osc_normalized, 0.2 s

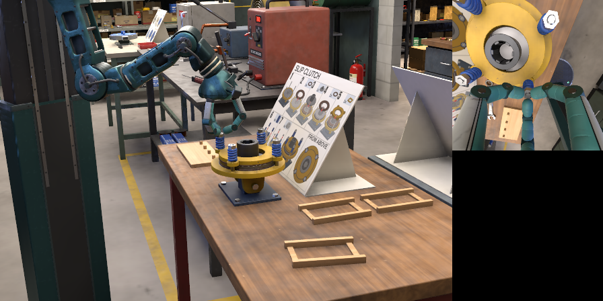R 375 241 148, 0 0 -100, -65 -76 0, 13, tips 0 -15 139, 13 7 138, -12 7 138. Base. Camera 1456 -641 529, -74 61 -29, 65 76 -4

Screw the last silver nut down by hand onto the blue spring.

[-0.001, -0.002, 0.003, 0.000, 0.000, 0.000, 0.87, 0.000, 0.007, -0.011, -0.007, -0.001, -0.007, 0.005, -0.004, -0.007, 0.000, 0.000, 0.000]
